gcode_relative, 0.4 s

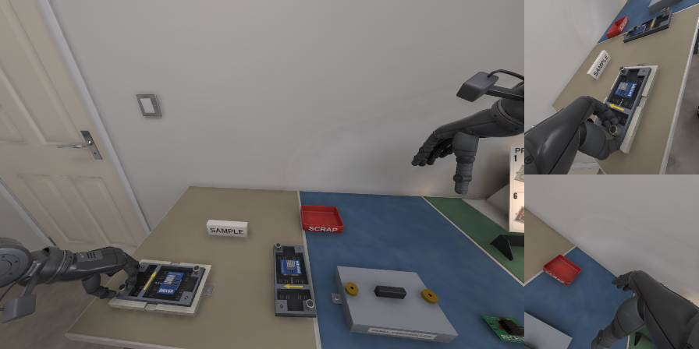R 534 -325 310, 0 0 -100, 100 0 0, 96, tips 15 -12 123, 21 106 124, 4 106 125, -13 107 122, -28 104 102. L 382 387 44, 0 1 -100, -80 59 0, 20, tips 15 -29 124, 24 -64 125, 7 -64 125, -10 -40 66, -22 -39 60. Base. Camera 167 10 495, 87 9 -48, 10 -100 -1

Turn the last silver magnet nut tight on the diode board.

T1 G91 G1 X-0.3 Y-0.2 Z0.1
T2 G91 G1 X-0.3 Y0.0 Z-0.3 A0.0 B-0.3 C35.5 S20.1
